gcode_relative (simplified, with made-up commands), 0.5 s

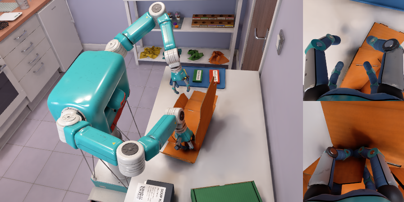R 511 -118 11, 31 -4 -95, -61 76 -23, 3, tips 0 -10 120, 7 0 118, 0 7 118, -6 0 118. L 425 227 64, 25 -5 -97, 56 82 10, 67, tips 0 41 123, 40 0 123, 0 -40 123, -40 0 123. Base. Camera 592 -751 973, -25 66 -71, 96 24 -11

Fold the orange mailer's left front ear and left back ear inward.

T1 G91 G1 X0.0 Y0.0 Z0.0 A0.0 B0.0 C0.0 S0.0
T2 G91 G1 X35.1 Y-2.0 Z-15.1 A0.3 B1.3 C0.6 S81.8
T2 M100 (thumb) 0.0 7.1 0.0
T2 M100 (index) 6.1 0.0 0.0
T2 M100 (middle) 0.0 -5.9 0.0
T2 M100 (ring) -6.1 0.0 0.0
